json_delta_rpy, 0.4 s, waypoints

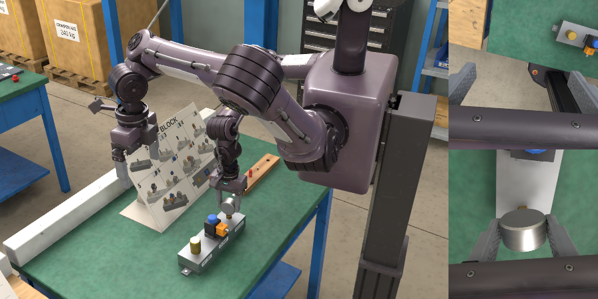R 376 -17 102, 0 0 -100, 100 2 0, 51. L 428 343 468, 0 0 -100, 0 -100 0, 110. Base. Camera -108 1040 1064, 36 -76 -54, -91 -41 -2

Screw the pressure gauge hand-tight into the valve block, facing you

{"right": {"position": {"x": -0.2, "y": -0.5, "z": 0.3}, "rotation": {"roll": -0.6, "pitch": 0.1, "yaw": -47.8}, "grip": 0.42}, "left": {"position": {"x": 0.0, "y": -0.2, "z": 0.5}, "rotation": {"roll": 0.1, "pitch": 0.0, "yaw": 0.0}}, "base": {"forward": 0.0, "left": 0.1, "turn_left": 0.0}}
